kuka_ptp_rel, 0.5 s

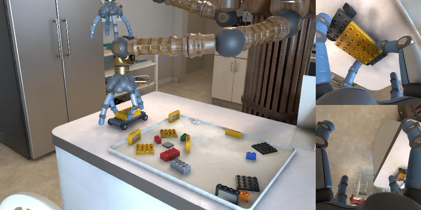R joints 50 106 -84 83 105 -98 -56, 752 -351 1232, 0 0 -100, 0 100 0, 195, tips 0 -110 179, 109 0 179, 0 109 179, -109 0 179. L joints 28 85 -93 69 87 -84 -19, 836 165 965, 1 0 -100, -48 88 -1, 56, tips 0 38 178, 115 0 177, 0 -38 177, -117 0 176. Torso joints 349. Base. Camera 1128 1309 1439, -35 -87 -35, -93 37 1

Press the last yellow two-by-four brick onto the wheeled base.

R: PTP_REL {A1 0.33, A2 0.11, A3 0.18, A4 0.51, A5 0.10, A6 0.04, A7 0.22}
L: PTP_REL {A1 0.56, A2 0.66, A3 0.20, A4 1.04, A5 0.52, A6 -0.05, A7 0.49}
L: GRIP(41.6)
